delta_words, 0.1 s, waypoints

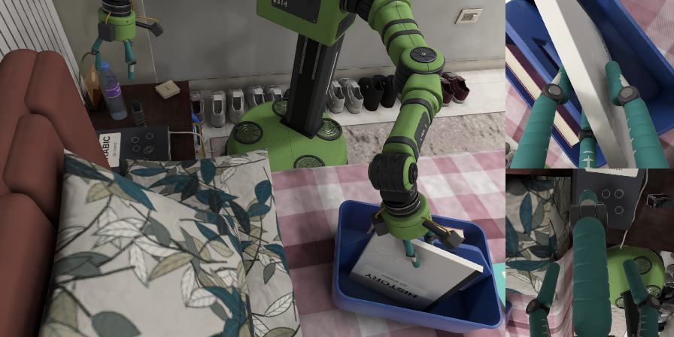R -316 637 794, -15 97 -19, -73 2 68, 85. L 371 704 330, 47 85 -24, -44 -1 -90, 35. Camera 1016, 4 80 60, 100 -5 0

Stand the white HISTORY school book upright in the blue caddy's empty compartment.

R right 0 L away 1 tipaway 0
